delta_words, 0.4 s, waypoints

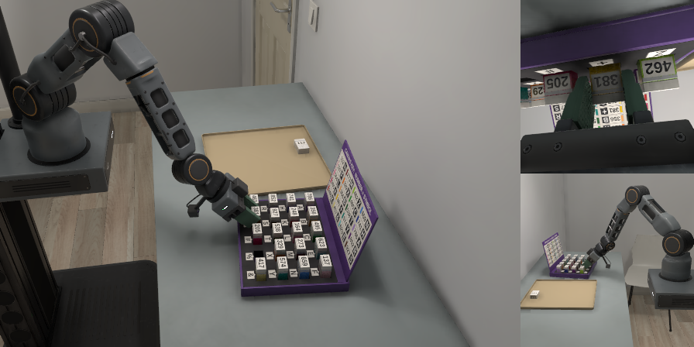R -12 745 860, 68 73 5, -8 0 100, 33. Base. Camera 804, 1 59 81, 100 -2 0

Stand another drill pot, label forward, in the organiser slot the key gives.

R down 6 near 1 tipaway 0 close 4 B500500500
